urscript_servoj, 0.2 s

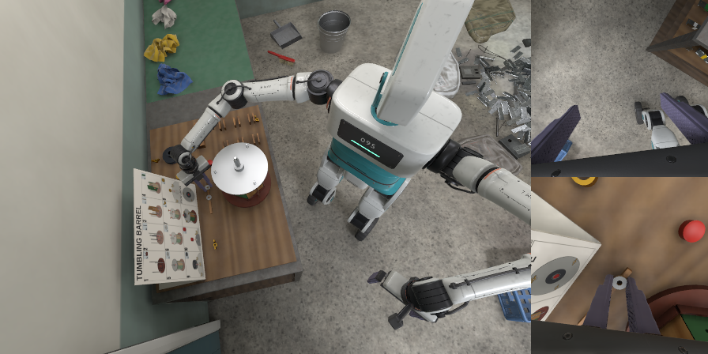R joints 74 59 -88 57 -82 75 -86, 514 -490 35, 2 14 -99, -99 14 0, 21. L joints -34 132 32 107 120 -72 36, 428 311 240, 0 0 -100, 0 -100 0, 128. Torso joints 391. Base. Camera 618 91 1163, -25 -32 -91, -65 76 -10
servoj([1.2890, 1.0286, -1.5395, 0.9948, -1.4291, 1.3049, -1.5088]) # right
rq_move(213) # right
servoj([-0.5958, 2.2995, 0.5508, 1.8740, 2.0998, -1.2527, 0.6250]) # left
rq_move(0) # left
set_torso([0.391])
set_base([0.000, 0.000, 0.0000])

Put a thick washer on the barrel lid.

servoj([1.3195, 1.0466, -1.5334, 1.0239, -1.4371, 1.3385, -1.4919]) # right
rq_move(254) # right
servoj([-0.5949, 2.2985, 0.5503, 1.8749, 2.0994, -1.2527, 0.6251]) # left
set_base([0.000, 0.000, 0.0001])
